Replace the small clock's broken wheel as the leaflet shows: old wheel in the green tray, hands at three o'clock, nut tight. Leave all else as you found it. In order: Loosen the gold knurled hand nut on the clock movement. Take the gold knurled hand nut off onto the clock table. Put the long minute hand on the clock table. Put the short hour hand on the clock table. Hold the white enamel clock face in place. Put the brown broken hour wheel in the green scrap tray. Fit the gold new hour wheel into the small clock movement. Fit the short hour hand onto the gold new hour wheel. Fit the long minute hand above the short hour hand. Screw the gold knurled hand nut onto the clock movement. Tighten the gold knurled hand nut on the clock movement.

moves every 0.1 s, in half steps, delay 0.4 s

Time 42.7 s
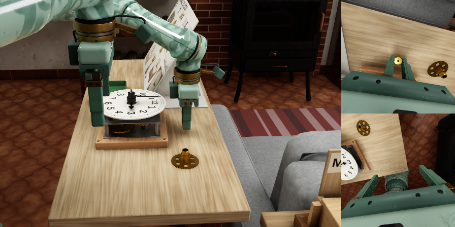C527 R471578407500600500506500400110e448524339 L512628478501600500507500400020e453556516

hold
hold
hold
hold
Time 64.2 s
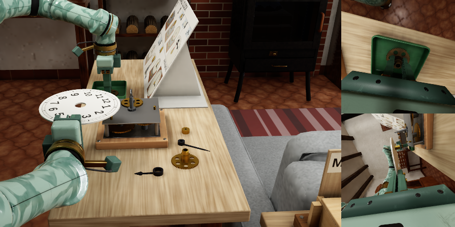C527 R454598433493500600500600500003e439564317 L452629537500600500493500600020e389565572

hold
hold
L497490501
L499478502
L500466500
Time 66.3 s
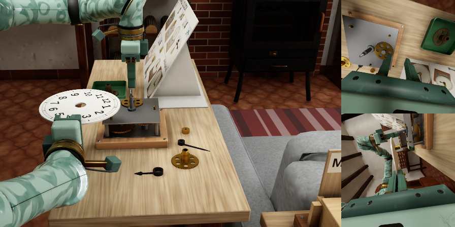C527 R454598433493500600500600500003e439564317 L476606498499600500493500600036e431567551

L555510409
L555516411
L554520413
L553530414
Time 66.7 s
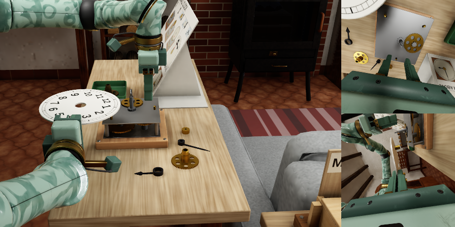C527 R454598433493500600500600500003e439564317 L489606478499600500493499600036e446566533

L550540420
L538546436
L522546462
L511534485
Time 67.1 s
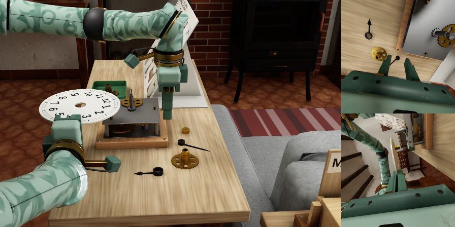C527 R454598433493500600500600500003e439564317 L501609458499600501492499600036e454568509

L503516497
hold
hold
hold
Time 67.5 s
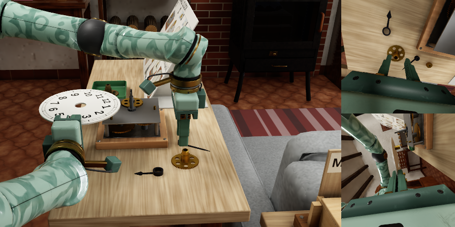C527 R454598433493500600500600500003e439564317 L510618444499600501492499600036e455570489

hold
hold
L499498502
hold
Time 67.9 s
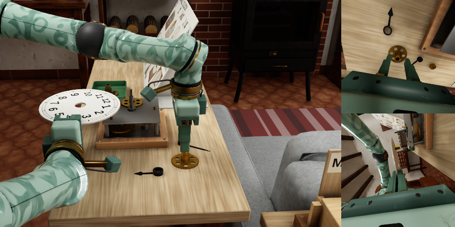C527 R454598433493500600500600500003e439564317 L510620444500600501492499600036e454572489

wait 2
L503508499499502502500
L505518498
L503526499
L502532501
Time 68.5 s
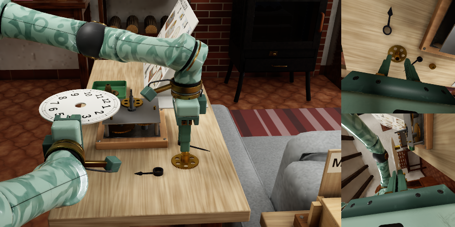C527 R454598433493500600500600500003e439564317 L510620444500600500492500600036e454572489

L500532500
L498528499
L498514499
hold
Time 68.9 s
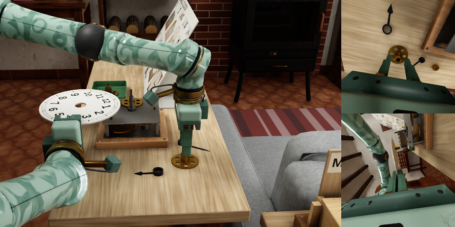C527 R454598433493500600500600500003e439564317 L511624444499600500493500600036e454573487

hold
L500500500500500500464
hold
L498498499
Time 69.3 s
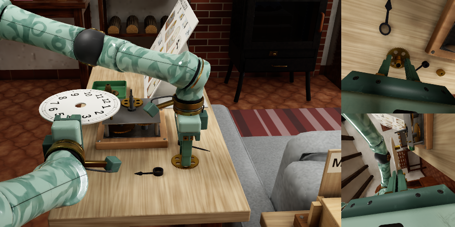C527 R454598433493500600500600500003e439564317 L511630444499600500493500600036e453575486

hold
L497496501
L499488502
L499476502
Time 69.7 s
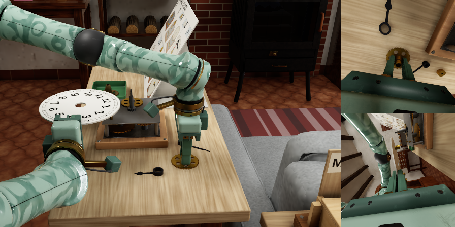C527 R454598433493500600500600500003e439564317 L512630443499600500493500600021e453575485

L497452503
L490428508
L479416521
L470414532500500500500
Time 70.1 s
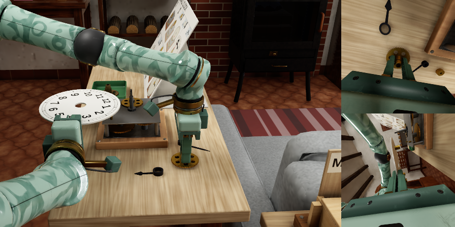C527 R454598433493500600500600500003e439564317 L511628444499600500493500600020e453575486

L457422544
L449434553
L442446559499500502500
L438454562
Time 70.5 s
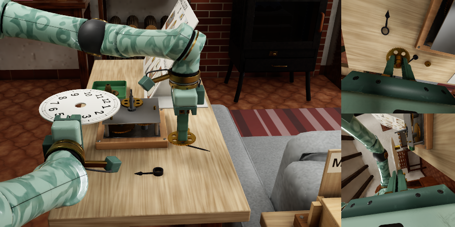C527 R454598433493500600500600500003e439564317 L508613447500600500493500600020e455571492

L434464566
L430474569
L430484569
L435492565
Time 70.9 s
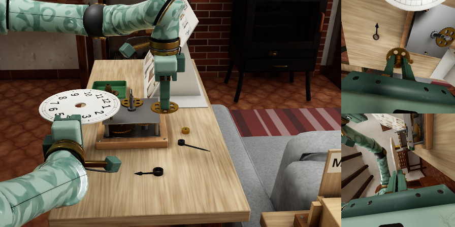C527 R454598433493500600500600500003e439564317 L497600459501600499493501600020e454565511

L450502550
L468510531
L482508516
L493502506500500500500
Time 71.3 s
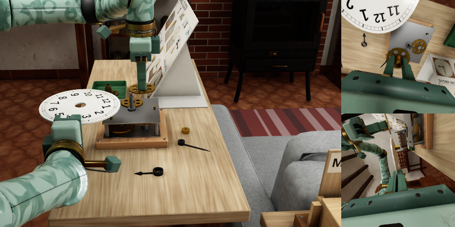C527 R454598433493500600500600500003e439564317 L482595473501600500493500600020e447561531

hold
hold
L498500499
L499504497
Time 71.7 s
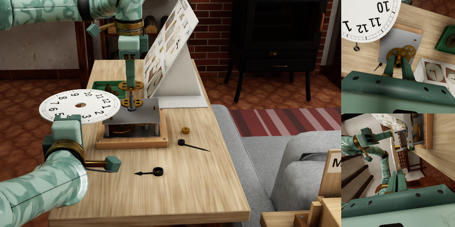C527 R454598433493500600500600500003e439564317 L476597479500600500493500600020e442561540

L501508498
L500508500
L497508501
L497506501
L498506499
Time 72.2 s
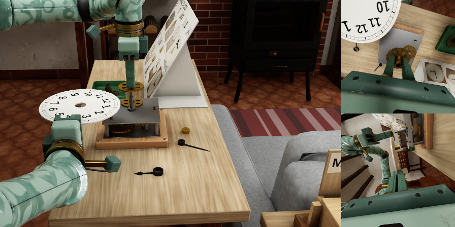C527 R454598433493500600500600500003e439564317 L476598479500600500493500600020e442562540

L500506500
L500506500
L498506499
L498508499
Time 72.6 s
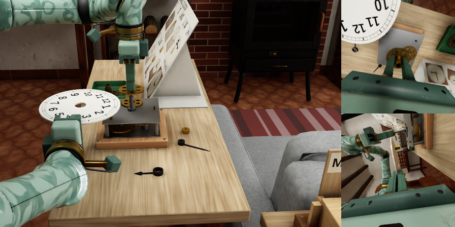C527 R454598433493500600500600500003e439564317 L476600479500600500493500600020e442563540

L498508499
L497508501
L497508501
L500508500
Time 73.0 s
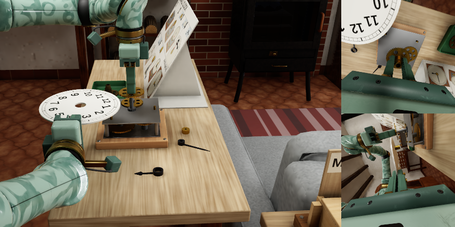C527 R454598433493500600500600500003e439564317 L476602479500600500493500600020e442565540

L500510500
L498510499
L498510499
L498508499
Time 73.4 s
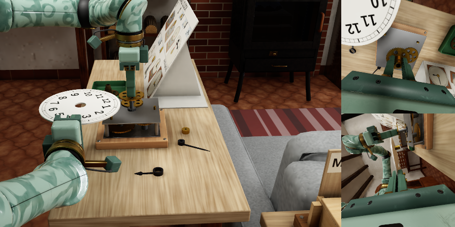C527 R454598433493500600500600500003e439564317 L476604479500600500493500600020e441566540

L497508501
L497510501
L500510500
L500508500
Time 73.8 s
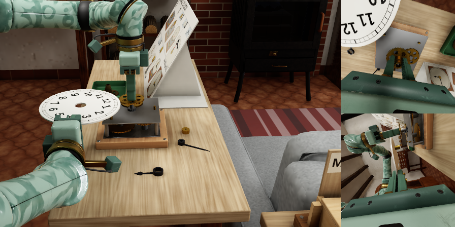C527 R454598433493500600500600500003e439564317 L476606479500600500493500600020e441568540

L498508499
L498508499
L498508499
L498506499
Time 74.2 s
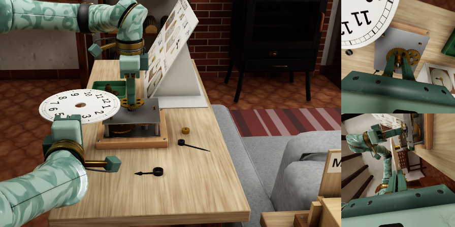C527 R454598433493500600500600500003e439564317 L476609479500600500493500600020e441570540

L499506502
L499506502
L500504500
L498502499
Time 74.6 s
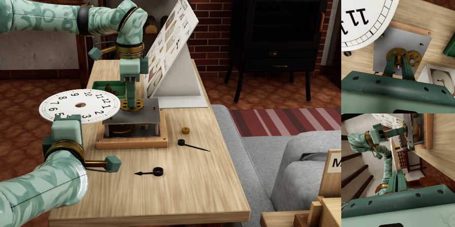C527 R454598433493500600500600500003e439564317 L476611479500600500493500600020e440572540

hold
hold
L500498500
hold
hold
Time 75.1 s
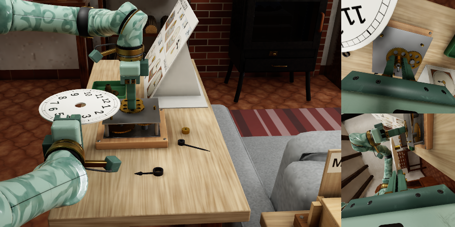C527 R454598433493500600500600500003e439564317 L476612479500600500493500600020e440573539

hold
L500498500500500500516
hold
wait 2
L497492501501500498500
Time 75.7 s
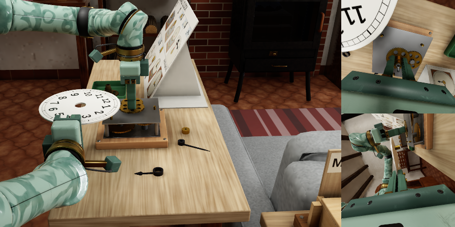C527 R454598433493500600500600500003e439564317 L476612479500600499493500600020e440573539

L497472501
L498450499
L499434497
L501430494
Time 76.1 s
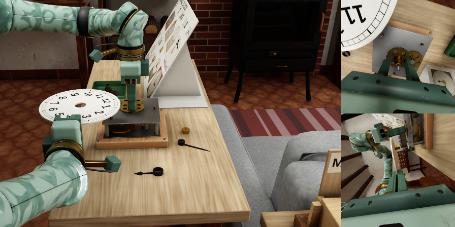C527 R454598433493500600500600500003e439564317 L477612479500600500493500600036e440573539

L505430485
L511438467
L522452442500498500500
L531470419
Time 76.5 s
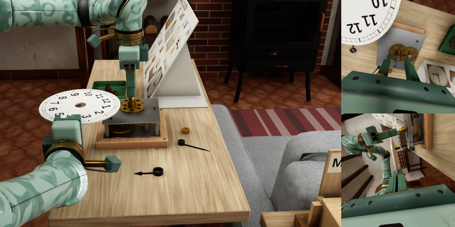C527 R454598433493500600500600500003e439564317 L477601479501600500493500600036e441565540

L535492410
R504496506502502501500 L536512409500500500500e536514409
R517494525502508501500 L533530410
R532492550502514501500 L532544416
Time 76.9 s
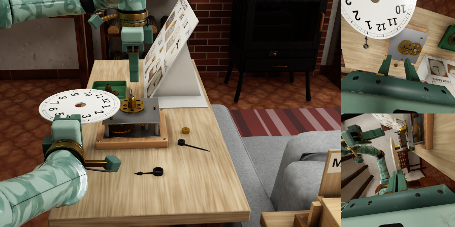C527 R454598433493500600501600500003e439564317 L480589470500600500492500600036e447554533

R548490573501524498500 L528556425
R555488585501528498500 L524566434
R552492583503528499500 L520570448
R547494575504526500500 L515572458
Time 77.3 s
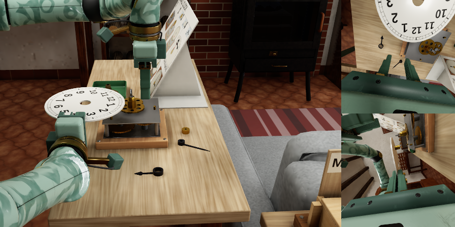C527 R457597437497500600500600500003e440566318 L488593450499600501492499600036e454555513

R541502559504522502500 L511580467501500498500
R533510544503518499500 L506586477
R520522524503510499500 L504574486
R507534510 L501554494
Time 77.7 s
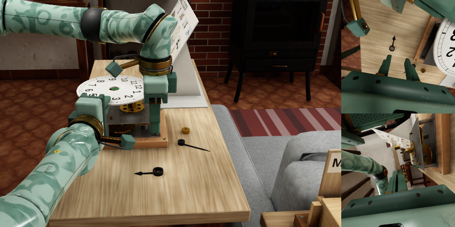C527 R468596455517501599500600499003e442587329 L494607437499600500492499600036e456564497

R499536502 L499532497
R498532499
R498518499
hold
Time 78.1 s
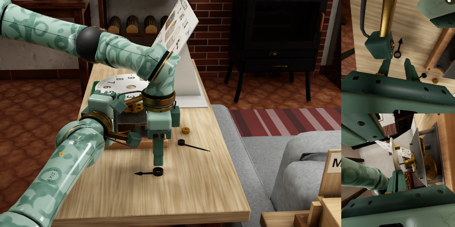C527 R474601463526500596500600500003e434608342 L495623432499600501492499600036e454575489

hold
R497498501501502498500
hold
hold
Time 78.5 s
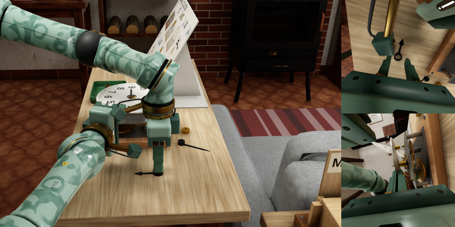C527 R474606463527500596500600500003e434608342 L495626432500600501492499600036e453577489

hold
hold
hold
R498496499
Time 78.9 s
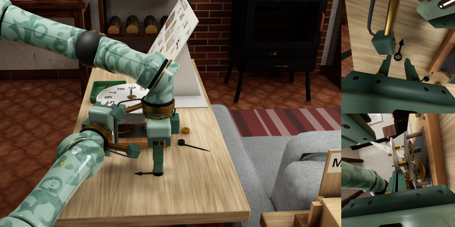C527 R474606463527500596500600500003e433609343 L495626432500600501492499600036e453577489

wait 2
R497504501 L500510500
R497510501 L500520500
R497514501 L498522499498502499500
R499514502 L498518499
R497510501 L498510499
R498504499 L498502499
R498500499502500501500
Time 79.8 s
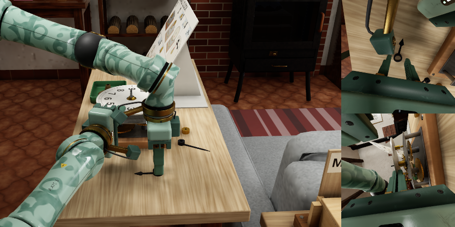C527 R474608463527500596500600500003e433609343 L496628432500600501492499600036e453579489

hold
R499498502
hold
R497498501500500500511 L500498500500500500464
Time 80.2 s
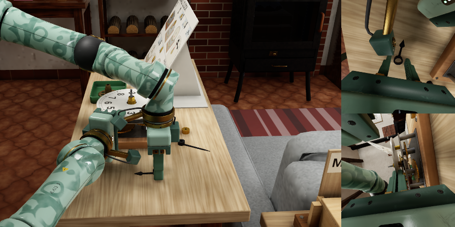C527 R474611463527500596500600500003e434609342 L495631432500600500493500600036e452580489

R498498499
hold
hold
R499500497
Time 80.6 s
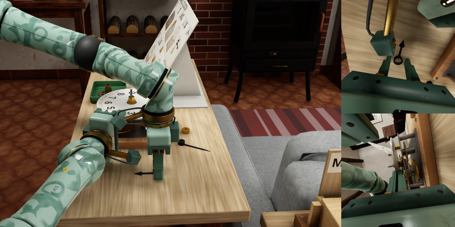C527 R474611463527500596500600500003e434609343 L495631432500600500493500600036e452581489

R495500487
R491500472
R488500464 L498490499
R487496461 L497476501500498500500
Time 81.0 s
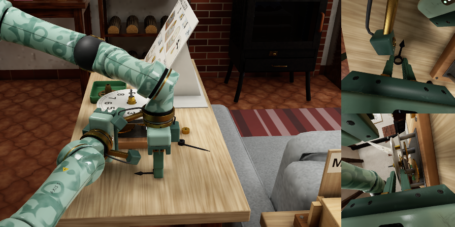C527 R474611463527500596500600500014e434609342 L496631432500600500493500600023e452580489

R486490454 L494452513500488500500
R486480449 L490430526500476500500
R484464453 L482422544500458500500
R486454458 L476426562500442500500
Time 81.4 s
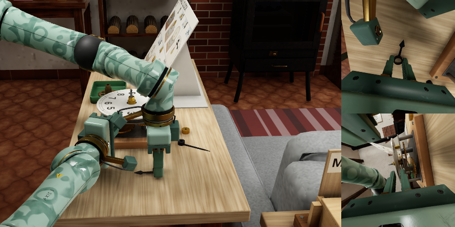C527 R472611457527500596500600500014e432607337 L495629432500600500492500600023e452580489

R491458472 L471438572501434503500
R494466484 L469446576501428503500
R497482492 L467452580499424502500
R499494497 L467458582499424502500
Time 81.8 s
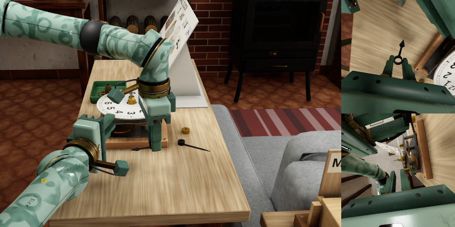C527 R469605446527500596500600500014e429600327 L492615439502600499468501595023e454573498

L467464582501424503500
L467468582501422503500
L466474577499426502500e459462574
L469480572499432502500e458472567
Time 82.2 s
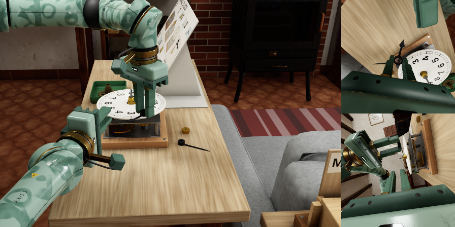C527 R468599442527500596500600500014e428596322 L486604456501600499424502565023e453560517

L477492553501448503500e471486544
L486504535501466503500e480494528
L494504517
L496500505500496500500
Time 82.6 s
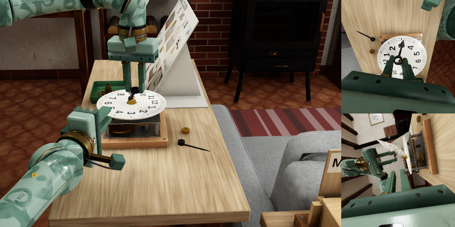C527 R468599442527500596500600500014e428596322 L479598473501600499401501514023e446551534

hold
hold
hold
L499502502
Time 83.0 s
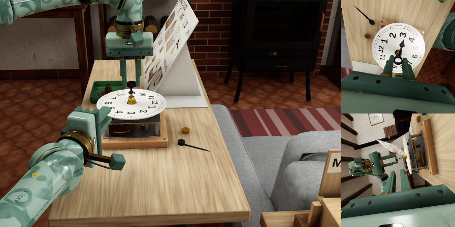C527 R468599443527500596500600500014e428596322 L476598479500600500400500493023e441548541

L499506502
L500508500
L498510499
L498508499
L499506502
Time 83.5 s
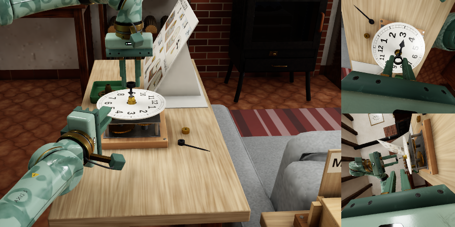C527 R468599443527500596500600500014e428596322 L476598479500600500400500492023e441549542

L499506502
L498508499
L498508499
L498508499
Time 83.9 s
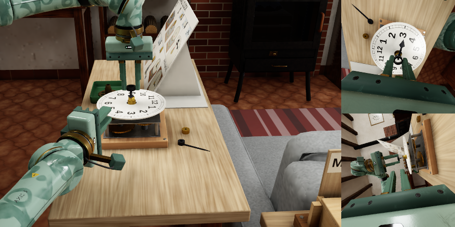C527 R468599443527500596500600500014e428596322 L476601479500600500400500492023e441550542

L500510500
L500510500
L498510499
L498510499
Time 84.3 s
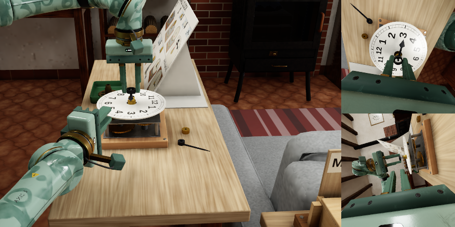C527 R468599443527500596500600500014e428596322 L476603479500600500400500492023e441551542

L499510502
L499508502
L498508499
L498508499
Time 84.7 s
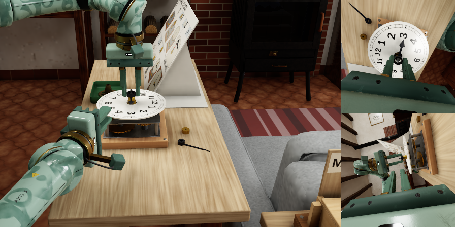C527 R468599443527500596500600500014e428596322 L476605479500600500400500492023e441553542

L500506500
L500504500
hold
hold
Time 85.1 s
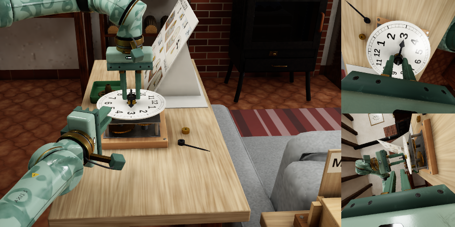C527 R468599443527500596500600500014e428596322 L476607479500600500400500492023e441554542

L498500499500498500513
hold
hold
hold
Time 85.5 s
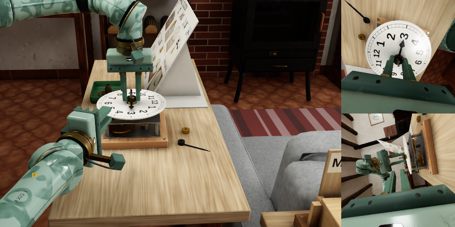C527 R468599443527500596500600500014e428596322 L476608479500600500400500492023e441555542

L499498502
L499486502
L500470500
L498456499
L501452498
L512452492500488500500
